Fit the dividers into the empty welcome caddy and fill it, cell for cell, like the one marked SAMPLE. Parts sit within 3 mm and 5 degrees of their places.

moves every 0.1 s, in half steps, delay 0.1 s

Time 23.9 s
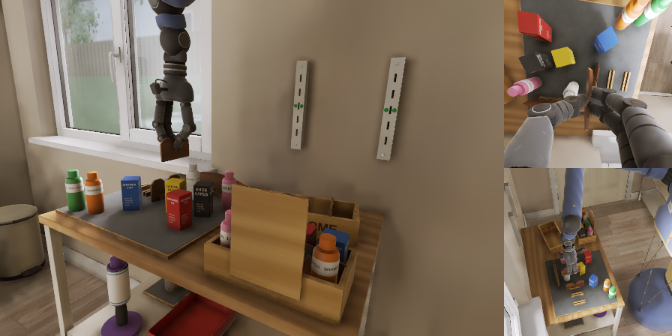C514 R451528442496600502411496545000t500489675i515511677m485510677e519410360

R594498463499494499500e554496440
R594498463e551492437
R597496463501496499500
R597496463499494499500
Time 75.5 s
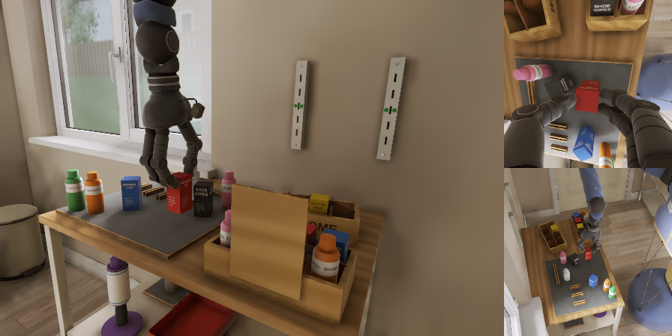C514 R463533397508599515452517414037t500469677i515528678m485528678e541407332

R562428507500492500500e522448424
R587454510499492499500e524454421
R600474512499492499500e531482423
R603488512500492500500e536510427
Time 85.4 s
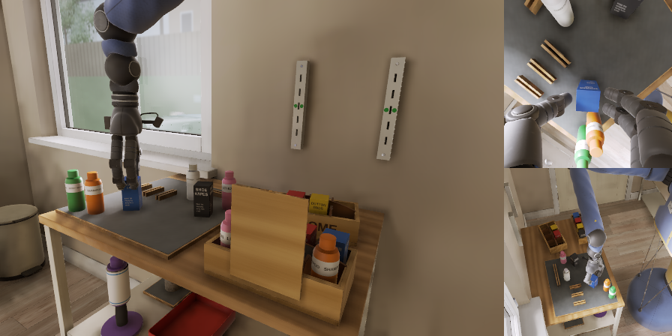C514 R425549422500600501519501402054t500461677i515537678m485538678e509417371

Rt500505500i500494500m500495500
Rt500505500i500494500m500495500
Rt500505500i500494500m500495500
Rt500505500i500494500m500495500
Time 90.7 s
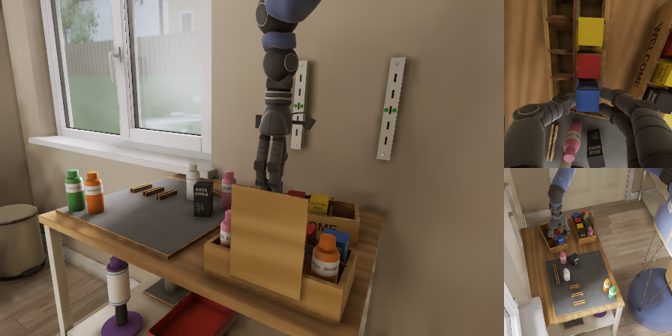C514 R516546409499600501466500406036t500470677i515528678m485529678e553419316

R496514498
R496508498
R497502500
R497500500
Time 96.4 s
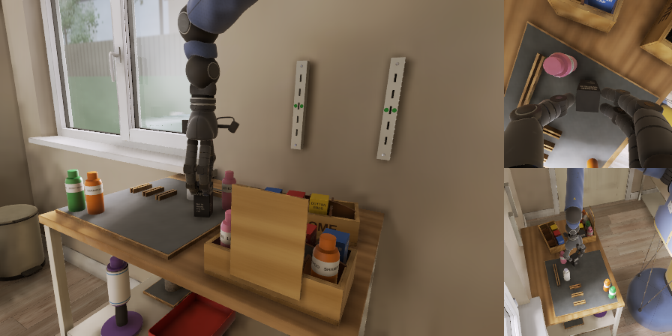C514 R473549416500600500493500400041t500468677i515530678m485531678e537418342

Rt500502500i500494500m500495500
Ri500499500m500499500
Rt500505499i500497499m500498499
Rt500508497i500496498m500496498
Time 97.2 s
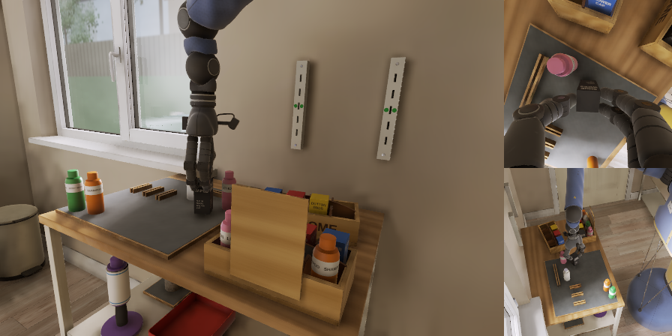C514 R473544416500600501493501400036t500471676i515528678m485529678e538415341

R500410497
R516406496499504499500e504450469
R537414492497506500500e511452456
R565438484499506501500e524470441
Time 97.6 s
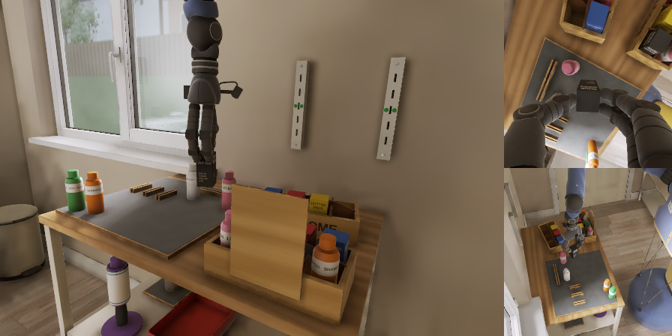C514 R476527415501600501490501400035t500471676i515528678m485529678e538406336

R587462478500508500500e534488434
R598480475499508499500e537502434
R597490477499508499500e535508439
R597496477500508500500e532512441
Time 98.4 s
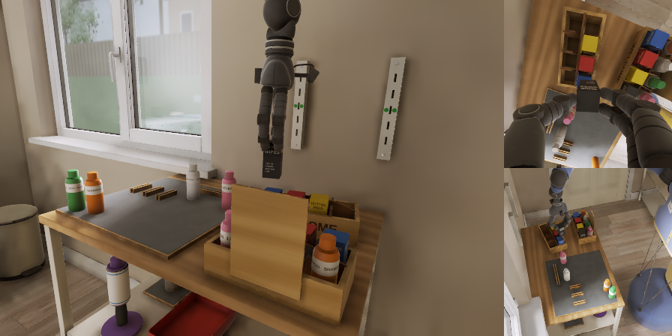C514 R520519404500600500477500403035t500471676i515528678m485529678e552404305

R600496477499508499500e519514454
R600498477499508499500e516514459
R597498477500506497500e516514459
R587504478500506497500e513514468
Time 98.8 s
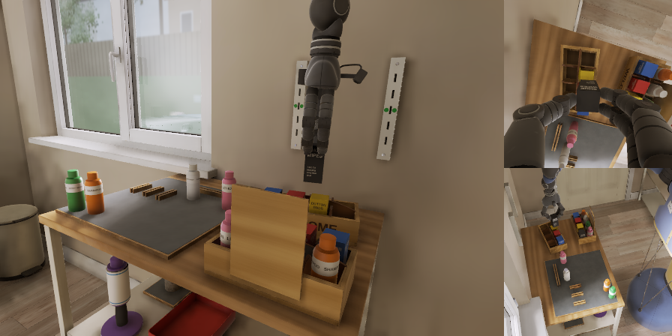C514 R543520399500600500472500404035t500471676i515528678m485529678e556407295

R571512482e510516479
R547518488500504497500e507516490
R524520493
R507516496
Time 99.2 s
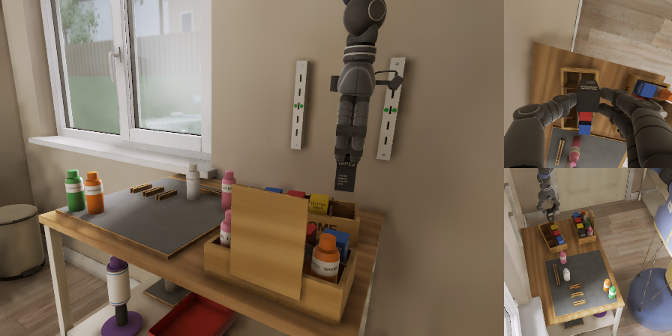C514 R554523396500600500469500405035t500471676i515528678m485529678e557409292

R500512497
R499506499
R497502500
R497500500
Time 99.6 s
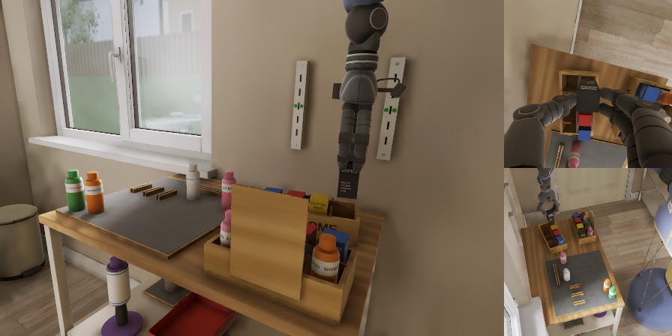C514 R555526396501600500469500405035t500471676i515528678m485529678e558410292

hold
hold
hold
R496514501501502501500
R496536501501502504500
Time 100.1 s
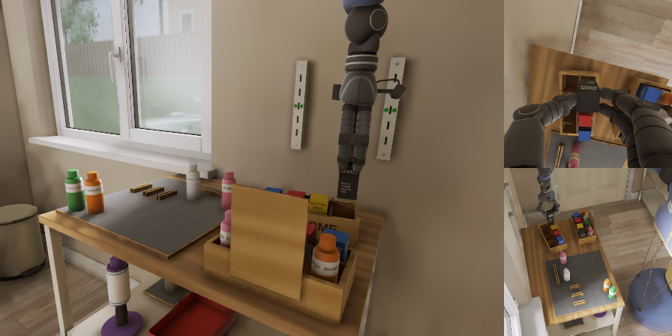C514 R555527396501600500469500405035t500471676i515528678m485529678e558412292

R499554499
R499564499
R497562500e505532511
R496554498e504526510
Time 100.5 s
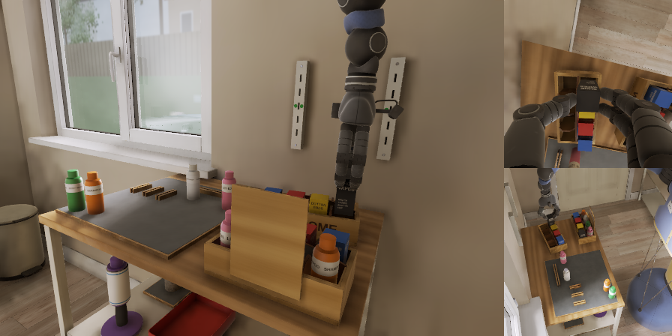C514 R555540396498600500468500405035t500471676i515528678m485529678e560418294

R496538498
R497524497
R499512499
R497508497
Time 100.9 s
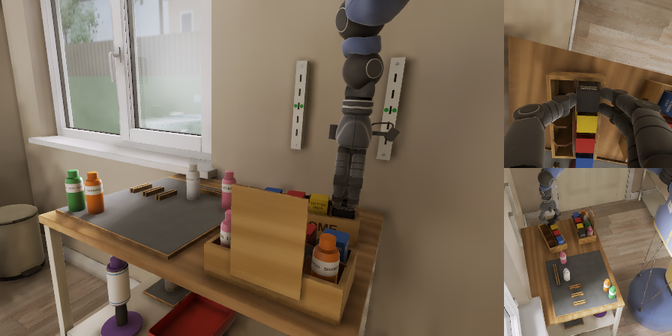C514 R555548396499600500468500405035t500471676i515528678m485529678e560422295

R497504500
R497502500
hold
hold
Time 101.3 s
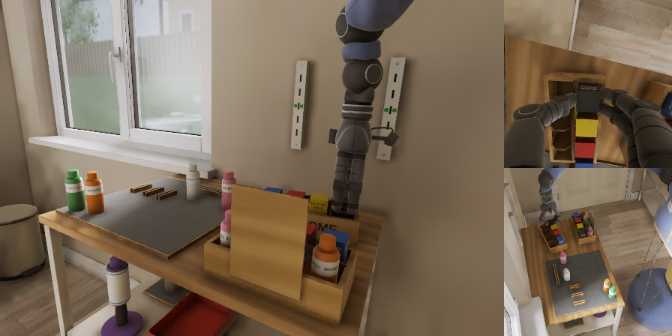C514 R555550396499600501468500405037t500470677i515529678m485530678e560422296

Rt500503499i500497499m500497499
Rt500501500i500500501m500500501
Rt500499500i500502500m500502500
Rt500497500i500503500m500503500
Rt500496500i500504500m500504500
Rt500494500i500505500m500505500
Rt500496500
hold
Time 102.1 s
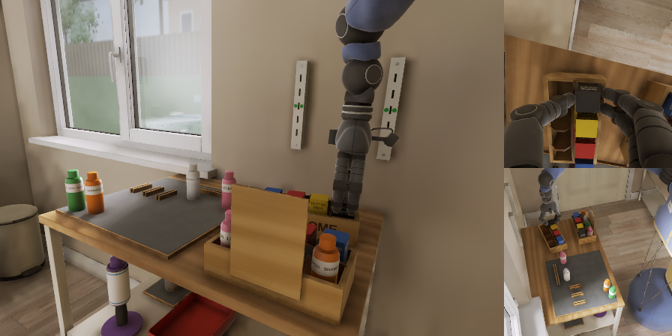C514 R555550396499600501468500405047t500464677i515534678m485534678e560422296

hold
hold
R496484498
R493462498
R474446502
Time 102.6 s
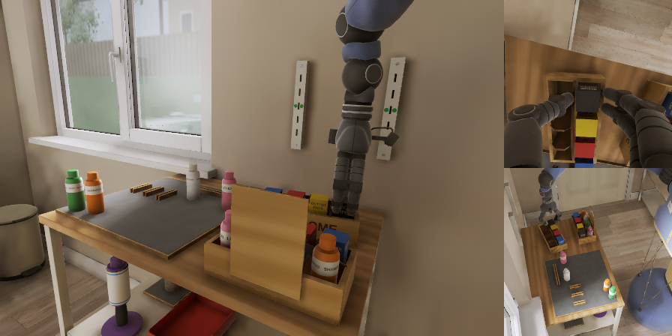C514 R555548396499600501468500405050t500463677i515535678m485536678e560421295

R445442506e491472508
R419450511
R404466512
R398482512
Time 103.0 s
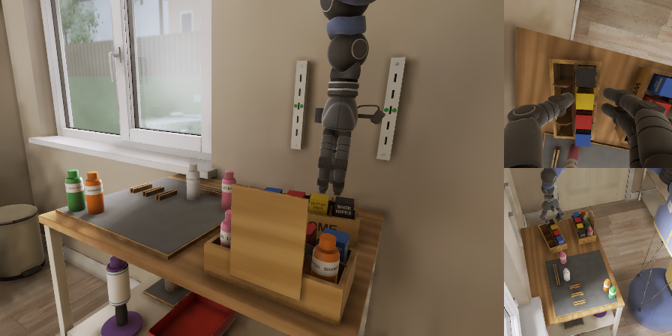C514 R544538398499600501468501405050t500463677i515535678m485536678e559416296

R395492512499500501500e485490542
R392496512
R392494512
R392496512499498501500
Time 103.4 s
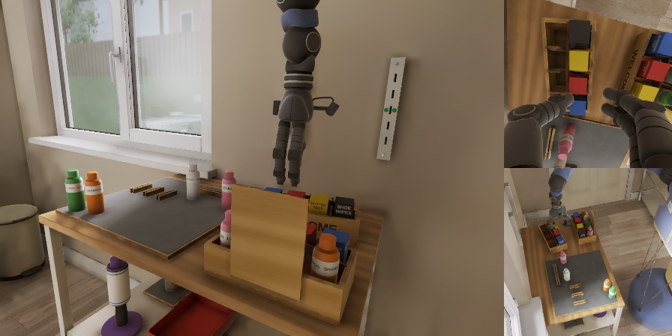C514 R519536401499600500468500405050t500463677i515535678m485536678e555413307

R392496512
R392498512499500501500e475494557
R394498510
R392496512499500501500
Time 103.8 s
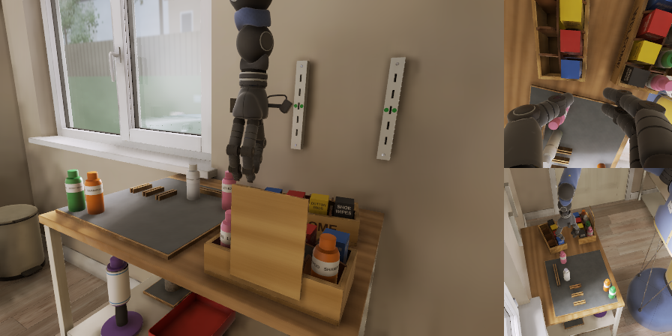C514 R496536404499600500468499405050t500463677i515535678m485536678e548411321

R394496510
R394496513e462502567
R392498512e456500570
R392498512499500501500e453500570
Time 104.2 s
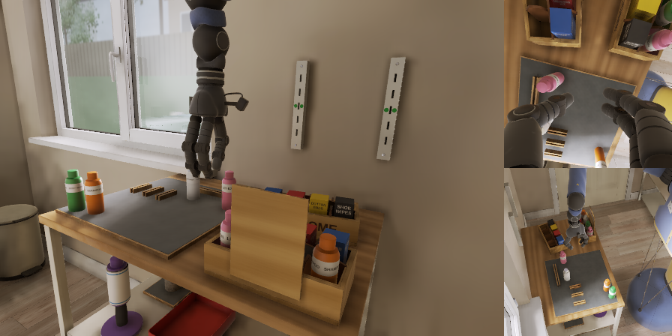C514 R475535406499600499468499405050t500463677i515535678m485536678e542411332

R394498510e453506567
R394498510e448504567
R394498510
R392496512
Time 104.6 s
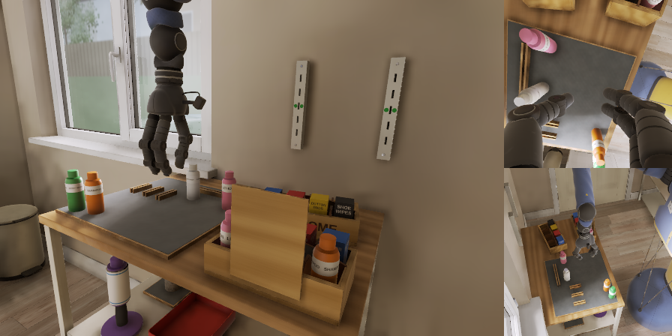C514 R449536409499600498468498405050t500463677i515535678m485536678e527411352

R392498512
R392498512497498500500e432508568
R394498510e426502565
R392498512e425504561
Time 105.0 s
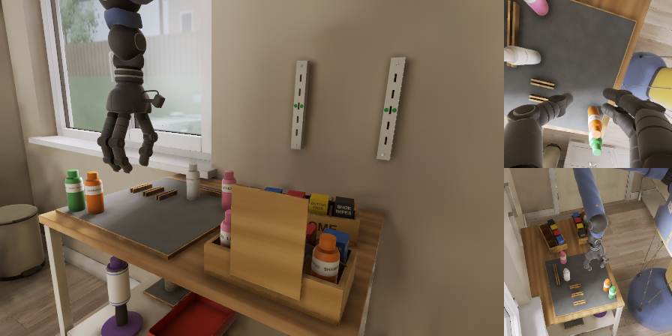C514 R429536412499600497469497405050t500463677i515535678m485536678e516411364

R394498510e428508555
R399498510e430510551
R406498509e433510545
R425500508
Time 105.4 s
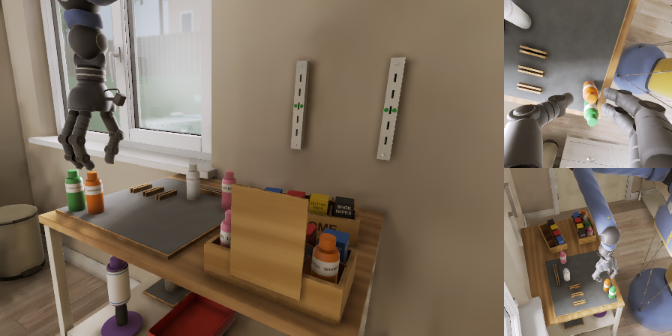C514 R404535415500600497469497405050t500463677i515535678m485536678e494412379

R446504504
R465504503
R479502501
R486502500
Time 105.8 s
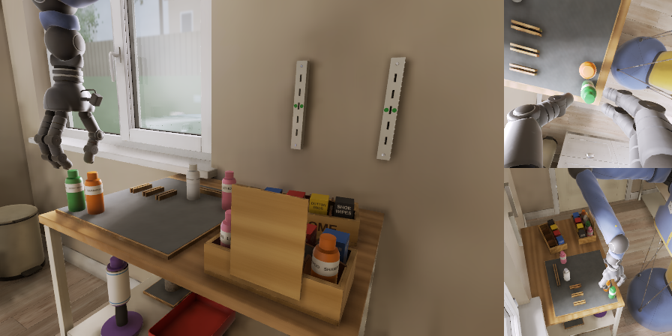C514 R394536416500600497469497405050t500463677i515535678m485536678e488413383

R492502500
R494502500
hold
R497500500
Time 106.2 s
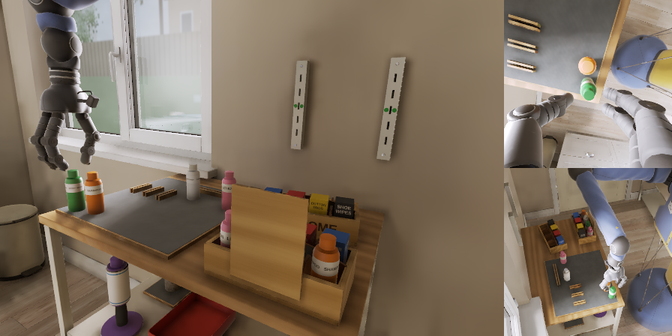C514 R392537417499600497469497405050t500463677i515535678m485536678e487414384

hold
hold
R499498499
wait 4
R499500499
hold
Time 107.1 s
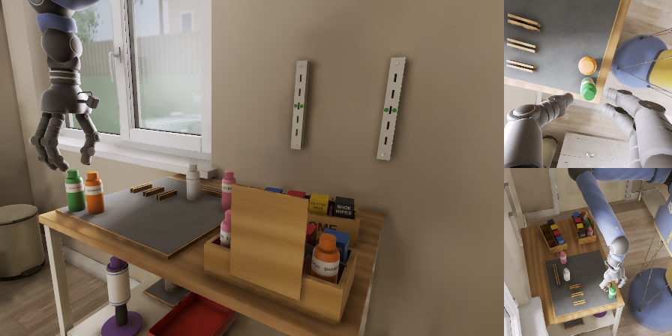C514 R392537417499600497469497405050t500463677i515535678m485536678e487415384

hold
hold
R499510499t500505500i500495500m500495500
R499522499
R499524499t500505500i500495500m500495500
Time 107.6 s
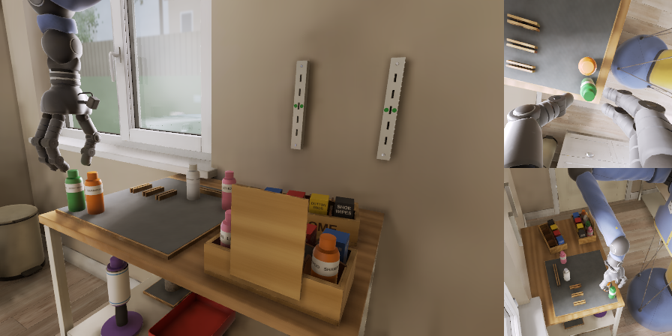C514 R392539416499600497469497405045t500466677i515533678m485533678e487417385

R499518499t500505500i500495500m500495500
R499510499t500502500i500499500m500498500
R499506499t500505499i500496499m500496499
Rt500501500i500499500m500499500
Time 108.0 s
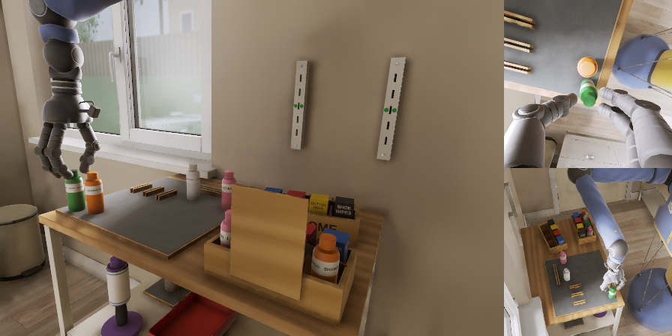C514 R392543416499600497469497405035t500471677i515529678m485529678e487419385

Rt500504499i500497499m500497499
Rt500501500i500499500m500499500
Rt500504499i500497499m500497499
Rt500503501i500497501m500497501
Rt500503501i500496501m500496501
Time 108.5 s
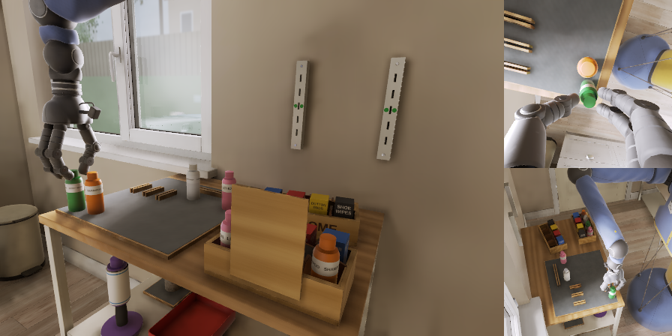C514 R392543416499600497469497405029t500474676i515526677m485526677e487419385

Rt500503501i500496501m500496501
Rt500505500i500495500m500495500
Rt500505500i500494500m500494500
Rt500505500i500494500m500494500
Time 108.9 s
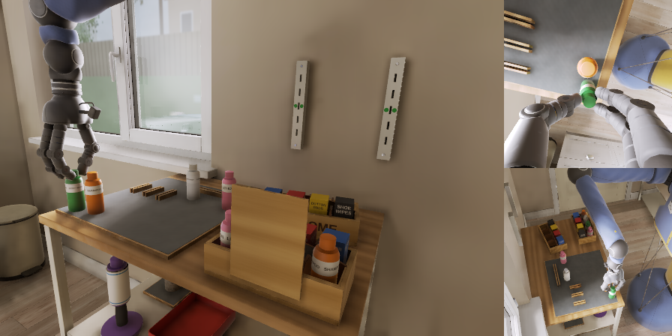C514 R392543416499600497469497405020t500479677i515521678m485521678e487419385

Rt500505500i500494500m500494500
Rt500500499i500494499m500499499
Rt500503499i500498499m500496499
Rt500507497i500496498m500494498
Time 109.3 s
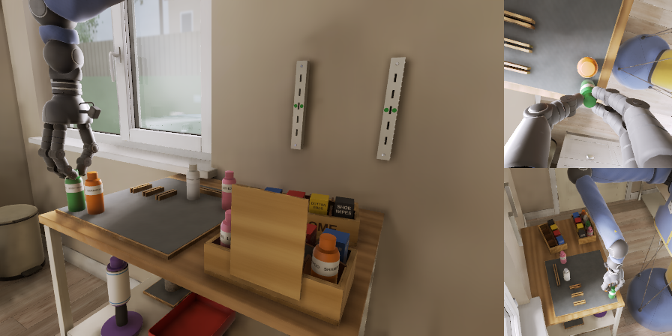C514 R392543416499600497469497405013t500481677i515515679m485518679e487419385

Rt500510497i500496498m500493498
hold
R497494500
R497476500i500495498
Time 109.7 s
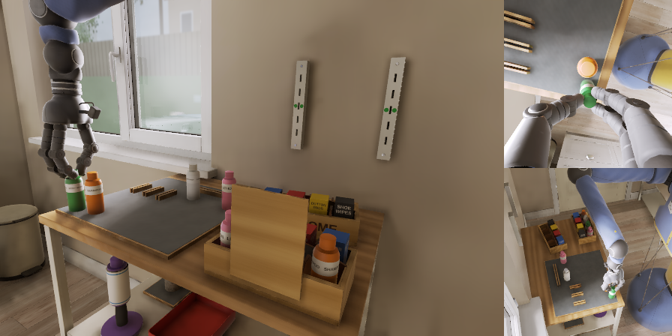C514 R392543416499600497469497405011t500483677i515515678m485517679e487419385

R497452500m500492497e502466490
R499426499e499448484
R497408500
R499398501t500509497i500494498m500491497
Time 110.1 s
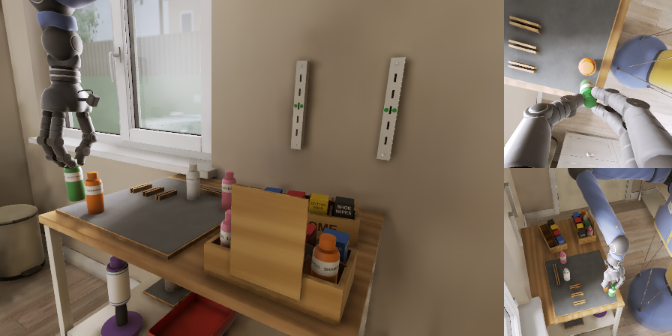C514 R392531416499600497469497405011t500483677i515515678m485517679e488408382

R506398500t500510496i500493498e509432469
R538418499m500490496e518412452
R571442499e541426442
R591466499497502500500i500493497e562466443
